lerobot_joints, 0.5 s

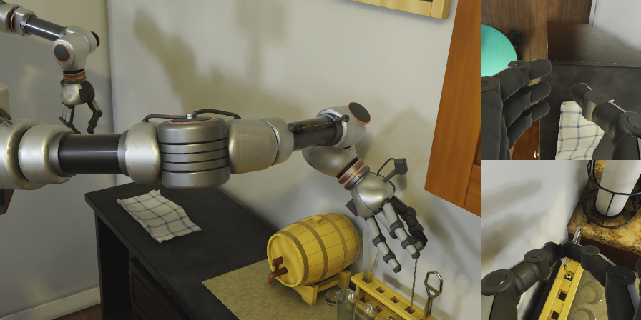R joints 109 56 -117 68 -131 74 -5, 696 -669 1138, 35 -74 -57, -91 -42 0, 0, tips 0 -9 145, 23 83 143, 0 9 147, -23 82 143. L joints 121 62 -122 122 -84 76 56, 426 291 1079, 9 0 -100, 100 0 9, 19, tips 0 19 145, 23 -18 147, 0 -18 146, -23 -18 146. Torso joints 766. Base. Camera -108 -1244 1685, 53 75 -40, 83 -56 4
{"right_j1.pos": 109.3, "right_j2.pos": 55.5, "right_j3.pos": -116.6, "right_j4.pos": 67.6, "right_j5.pos": -131.2, "right_j6.pos": 73.6, "right_j7.pos": -4.8, "right_grip.pos": 0, "right_thumb_x.pos": 0.0, "right_thumb_y.pos": -9.3, "right_thumb_z.pos": 145.0, "right_index_x.pos": 23.0, "right_index_y.pos": 82.5, "right_index_z.pos": 142.8, "right_middle_x.pos": 0.0, "right_middle_y.pos": 8.6, "right_middle_z.pos": 147.0, "right_ring_x.pos": -23.0, "right_ring_y.pos": 81.8, "right_ring_z.pos": 142.9, "left_j1.pos": 121.2, "left_j2.pos": 61.9, "left_j3.pos": -122.1, "left_j4.pos": 122.2, "left_j5.pos": -84.2, "left_j6.pos": 76.3, "left_j7.pos": 56.2, "left_grip.pos": 15, "left_thumb_x.pos": 0.0, "left_thumb_y.pos": 19.1, "left_thumb_z.pos": 144.6, "left_index_x.pos": 23.0, "left_index_y.pos": -17.7, "left_index_z.pos": 146.7, "left_middle_x.pos": 0.0, "left_middle_y.pos": -17.5, "left_middle_z.pos": 146.3, "left_ring_x.pos": -23.0, "left_ring_y.pos": -17.7, "left_ring_z.pos": 146.4, "t1.pos": 765.6, "forward.pos": 0.0, "left.pos": 0.0, "turn_left.pos": 0.0}

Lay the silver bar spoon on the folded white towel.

{"right_j1.pos": 112.9, "right_j2.pos": 56.6, "right_j3.pos": -115.5, "right_j4.pos": 68.4, "right_j5.pos": -130.5, "right_j6.pos": 76.3, "right_j7.pos": -8.5, "right_grip.pos": 0, "right_thumb_x.pos": 0.0, "right_thumb_y.pos": -3.3, "right_thumb_z.pos": 142.4, "right_index_x.pos": 23.0, "right_index_y.pos": 82.9, "right_index_z.pos": 142.5, "right_middle_x.pos": 0.0, "right_middle_y.pos": -1.5, "right_middle_z.pos": 142.6, "right_ring_x.pos": -23.0, "right_ring_y.pos": 81.9, "right_ring_z.pos": 142.8, "left_j1.pos": 121.2, "left_j2.pos": 61.9, "left_j3.pos": -122.1, "left_j4.pos": 122.2, "left_j5.pos": -84.2, "left_j6.pos": 76.3, "left_j7.pos": 56.3, "left_grip.pos": 15, "left_thumb_x.pos": 0.0, "left_thumb_y.pos": 18.7, "left_thumb_z.pos": 144.5, "left_index_x.pos": 23.0, "left_index_y.pos": -17.8, "left_index_z.pos": 146.6, "left_middle_x.pos": 0.0, "left_middle_y.pos": -17.6, "left_middle_z.pos": 146.3, "left_ring_x.pos": -23.0, "left_ring_y.pos": -17.7, "left_ring_z.pos": 146.4, "t1.pos": 765.6, "forward.pos": 0.1, "left.pos": 0.0, "turn_left.pos": 0.0}
